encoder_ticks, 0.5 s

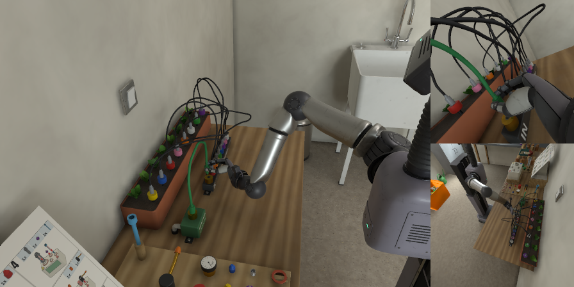R joints 109 31 23 104 12 88 51, 602 -263 91, 99 4 -12, 5 -100 6, 11, tips 11 25 104, 19 46 105, 6 51 106, -9 36 46. Torso joints 731. Base. Camera 327 625 808, 22 -80 -56, -97 -23 -5
3288,2402,2315,3228,2186,3054,2623,11,11,25,104,19,46,105,6,51,106,-9,36,46,731,0,0,2048

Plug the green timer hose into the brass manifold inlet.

3292,2413,2315,3252,2168,3047,2644,0,15,50,95,18,34,100,5,37,99,-9,36,46,731,0,0,2048
